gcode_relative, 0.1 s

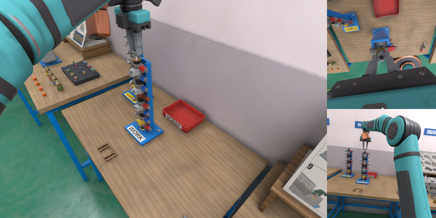R 660 449 389, 0 0 -100, 20 -98 0, 23. Base. Camera 406 -83 633, 43 63 -65, 82 -57 0

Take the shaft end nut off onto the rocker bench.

G91 G1 X2.1 Y-15.6 Z-1.6 A0.0 B0.0 C-0.5 S0.4
